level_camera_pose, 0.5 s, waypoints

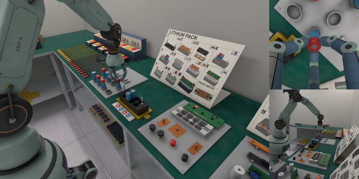R -116 422 721, 0 100 0, 54 0 84, 22, tips 0 -19 147, 17 10 147, -17 9 147. Base. Camera 490, -3 57 82, 100 5 0
R471605430500600500554500584022t500500500i500500500m500500500 B500500500

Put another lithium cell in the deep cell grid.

R471600430500600500554500584007t500506498i492495496m508495496
